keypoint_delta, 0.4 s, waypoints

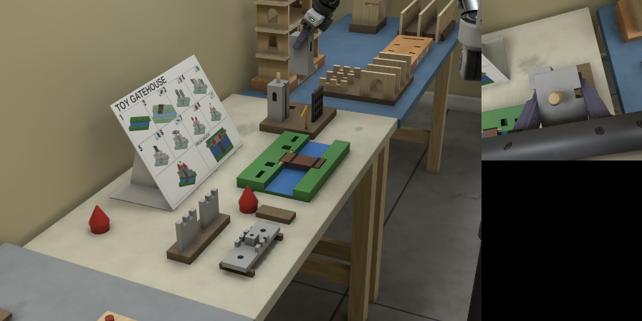R 163 578 1926, -46 85 23, 45 0 89, 50. Base. Camera 839, -2 45 89, 100 4 0

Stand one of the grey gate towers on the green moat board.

R488467407505500510494500488 B500500500
